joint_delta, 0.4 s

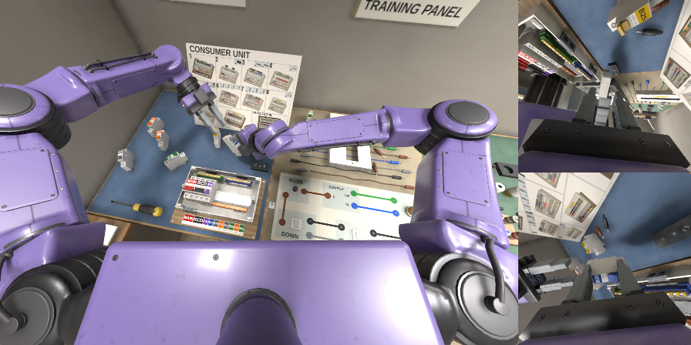R joints 94 31 76 121 -116 -57 -15, 459 66 135, 46 53 -71, -48 -53 -70, 44. L joints 107 35 57 73 8 -103 -77, 509 135 166, -47 -54 -70, 75 -66 0, 32. Torso joints 775. Base. Head 0 64. Camera 113 0 620, 44 0 -90, -1 -100 0

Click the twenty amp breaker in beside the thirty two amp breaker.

R621417536497730331656490 L617608459656355548530500 B500500500
